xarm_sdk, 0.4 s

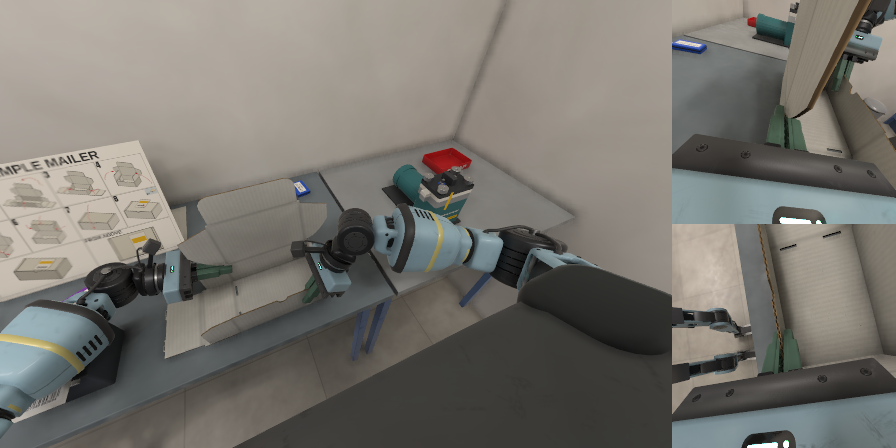R 435 -66 825, -1 54 -84, 100 2 0, 3. L 570 94 846, 1 -96 -27, -100 0 -1, 3. Base. Camera 178 -31 1333, 63 -27 -73, -39 -92 0
right.set_servo_cartesian([434.8, -66.1, 825.1, 179.7, -32.6, 91.2])
right.set_gripper_position(21)
left.set_servo_cartesian([570.2, 93.5, 846.2, -178.9, -74.4, -90.8])
left.set_gripper_position(20)
base.move(0.0, 0.0, 0.0)

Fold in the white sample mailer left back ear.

right.set_servo_cartesian([435.0, -65.8, 825.0, 179.6, -32.7, 91.3])
right.set_gripper_position(2)
left.set_servo_cartesian([568.8, 93.2, 845.8, -179.7, -74.1, -90.3])
left.set_gripper_position(220)
